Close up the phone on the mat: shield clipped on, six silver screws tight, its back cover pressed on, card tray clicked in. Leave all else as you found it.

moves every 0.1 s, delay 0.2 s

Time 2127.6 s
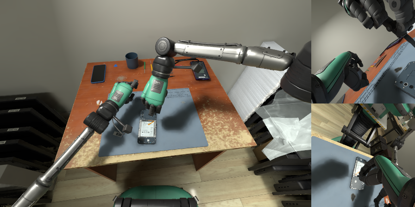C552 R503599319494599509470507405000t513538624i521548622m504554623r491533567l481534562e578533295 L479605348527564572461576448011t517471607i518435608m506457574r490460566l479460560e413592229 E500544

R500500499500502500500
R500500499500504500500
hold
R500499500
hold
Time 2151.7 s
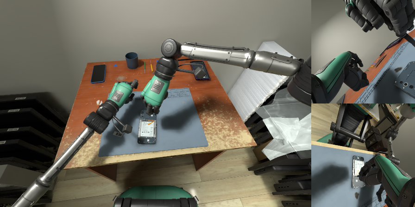C552 R503599318497599510449507414000t513538624i521548622m504554623r491533567l481534562e582536293 L479605348527564572461576448011t517471607i518435608m506457574r490460566l479460560e413592229 E500544

R500499500500502500500
R500499500500503500500e503496499
R500500500500503500500
hold
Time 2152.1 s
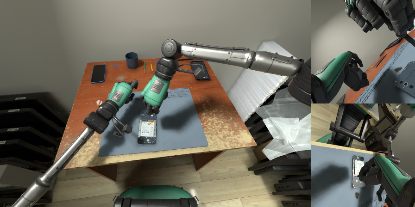C552 R503599318497599510447507415000t513538624i521548622m504554623r491533567l481534562e583535293 L479605348527564572461576448011t517471607i518435608m506457574r490460566l479460560e413592229 E500544

hold
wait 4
R500500500
hold
hold
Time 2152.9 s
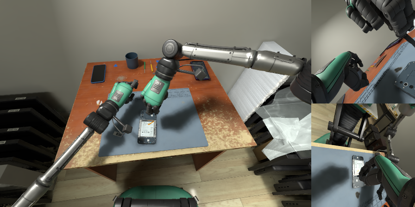C552 R503599318497599510446507416000t513538624i521548622m504554623r491533567l481534562e583535293 L479605348527564572461576448011t517471607i518435608m506457574r490460566l479460560e413592229 E500544

hold
R500499499
R500498499500501500500
R500499500500502500500
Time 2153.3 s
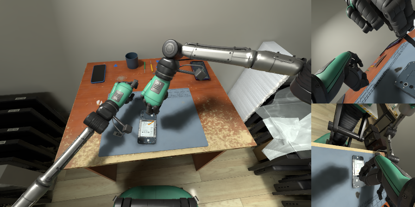C552 R503599318497599510446507416000t513538624i521548622m504554623r491533567l481534562e583535293 L479605348527564572461576448011t517471607i518435608m506457574r490460566l479460560e413592229 E500544

R500499500500503500500
R499500500500504500500
hold
hold
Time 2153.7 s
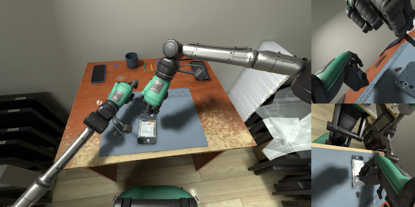C552 R503599318497599510443507418000t513538624i521548622m504554623r491533567l481534562e584535293 L479605348527564572461576448011t517471607i518435608m506457574r490460566l479460560e413592229 E500544

hold
R500500499500502500500
R500500499500504500500
hold
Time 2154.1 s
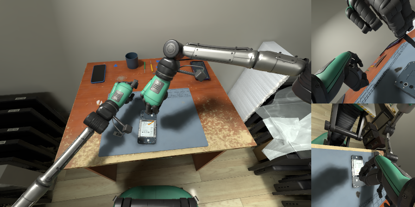C552 R503599318498599510442507419000t513538624i521548622m504554623r491533567l481534562e584535293 L479605348527564572461576448011t517471607i518435608m506457574r490460566l479460560e413592229 E500544

hold
R500500500500502500500
R500500500500504500500
hold
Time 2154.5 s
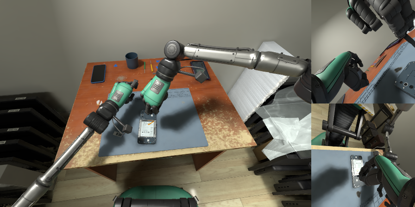C552 R503599318498599510439507421000t513538624i521548622m504554623r491533567l481534562e585535292 L479605348527564572461576448011t517471607i518435608m506457574r490460566l479460560e413592229 E500544

hold
hold
R500499500500502500500
R500499500500504500500
hold
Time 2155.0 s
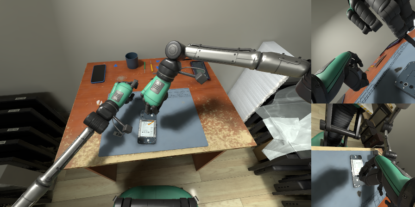C552 R503599318498599510437507423000t513538624i521548622m504554623r491533567l481534562e586535292 L479605348527564572461576448011t517471607i518435608m506457574r490460566l479460560e413592229 E500544

hold
R500500500500502500500
R500500500500504500500
hold
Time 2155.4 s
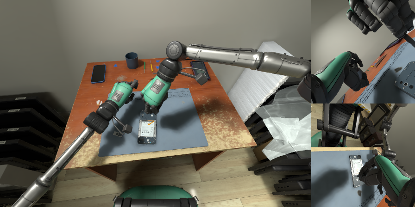C552 R503599318499599510434507425000t513538624i521548622m504554623r491533567l481534562e586535292 L479605348527564572461576448011t517471607i518435608m506457574r490460566l479460560e413592229 E500544

hold
R500500499500502500500
R500500499500504500500
hold
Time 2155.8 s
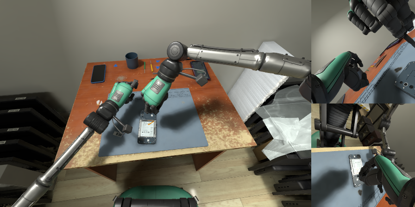C552 R503599318499599510431507428000t513538624i521548622m504554623r491533567l481534562e587535291 L479605348527564572461576448011t517471607i518435608m506457574r490460566l479460560e413592229 E500544

hold
hold
R499499500500502500500
R499499500500504500500
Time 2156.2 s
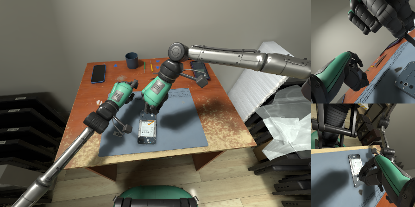C552 R503599318499599510429507430000t513538624i521548622m504554623r491533567l481534562e588535291 L479605348527564572461576448011t517471607i518435608m506457574r490460566l479460560e413592229 E500544

hold
hold
hold
R500500500500502500500
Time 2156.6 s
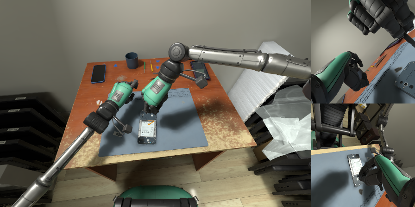C552 R503599318500599510426507433000t513538624i521548622m504554623r491533567l481534562e588535291 L479605348527564572461576448011t517471607i518435608m506457574r490460566l479460560e413592229 E500544

R500500499500503500500
R500500499500503500500
hold
hold
R500500500500501500500
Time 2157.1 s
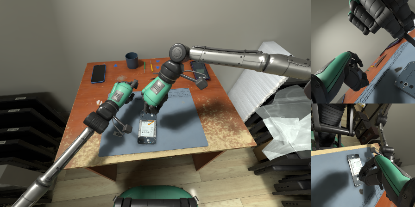C552 R503599318500599510424507435000t513538624i521548622m504554623r491533567l481534562e589535290 L479605348527564572461576448011t517471607i518435608m506457574r490460566l479460560e413592229 E500544

hold
R501499500500498500500e499496501
R501498500500492500500
R501497501501484500500
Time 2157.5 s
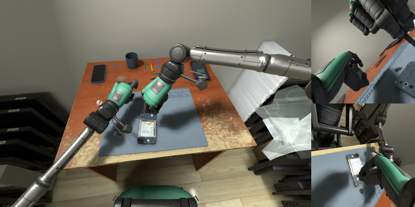C552 R503599318500599510424507435000t513538624i521548622m504554623r491533567l481534562e589534291 L479605348527564572461576448011t517471607i518435608m506457574r490460566l479460560e413592229 E500544

R500499501500476500500
R501500501500467500500
R501500502500461500500e471500510
R501499502501464501500
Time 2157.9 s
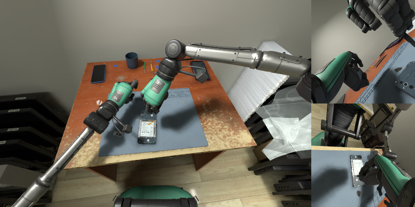C552 R503598318497599510448507415000t513538624i521548622m504554623r491533567l481534562e583535293 L479605348527564572461576448011t517471607i518435608m506457574r490460566l479460560e413592229 E500544

R500499502501471501500
R501501500500485500500
R500501500500497499500
R500501500500505499500
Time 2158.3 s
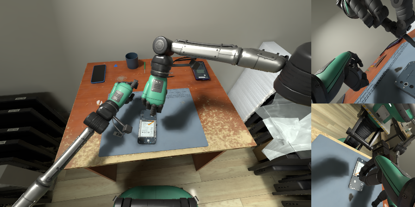C552 R503599319492599508485507401000t513538624i521548622m504554623r491533567l481534562e575535296 L479605348527564572461576448011t517471607i518435608m506457574r490460566l479460560e413592229 E500544

R500501499500507500500
R500500499500505500500
hold
hold
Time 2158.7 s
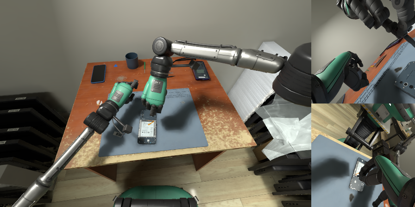C552 R503599319493599509478507403000t513538624i521548622m504554623r491533567l481534562e576536295 L479605348527564572461576448011t517471607i518435608m506457574r490460566l479460560e413592229 E500544

hold
R500500500500502500500
R501500500500504500500
hold
hold
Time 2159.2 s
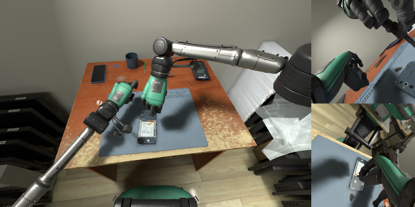C552 R503599319493599509476507403000t513538624i521548622m504554623r491533567l481534562e576536295 L479605348527564572461576448011t517471607i518435608m506457574r490460566l479460560e413592229 E500544

hold
R499500499500502500500
R499500499500504500500
hold
hold
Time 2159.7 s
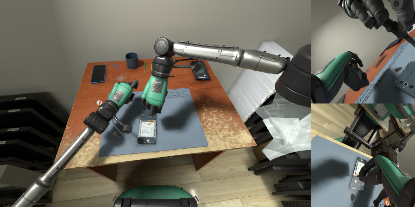C552 R503599319494599509473507404000t513538624i521548622m504554623r491533567l481534562e577536295 L479605348527564572461576448011t517471607i518435608m506457574r490460566l479460560e413592229 E500544

R500499500500502500500
R500499500500503500500e503496500
R500499499500503500500
hold
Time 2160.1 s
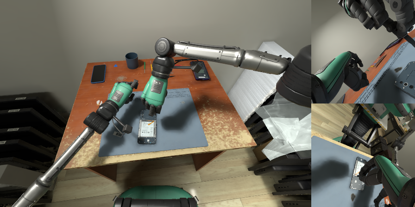C552 R503599319494599509469507405000t513538624i521548622m504554623r491533567l481534562e578535295 L479605348527564572461576448011t517471607i518435608m506457574r490460566l479460560e413592229 E500544

hold
hold
R500500500500502500500
R500500500500503500500
